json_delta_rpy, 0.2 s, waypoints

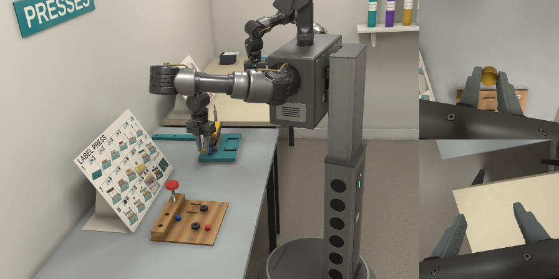R 461 -413 1001, 0 0 -100, 94 34 0, 67. L 397 252 947, 0 1 -100, -100 -4 0, 22. Base. Camera -508 1626 1759, 48 -76 -43, -86 -49 -9

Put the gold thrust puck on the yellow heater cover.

{"right": {"position": {"x": -0.4, "y": 0.5, "z": 0.6}, "rotation": {"roll": 0.0, "pitch": -0.1, "yaw": -0.1}}, "left": {"position": {"x": 17.0, "y": -57.8, "z": 24.9}, "rotation": {"roll": 0.0, "pitch": 0.0, "yaw": 0.5}, "grip": 0.00}}
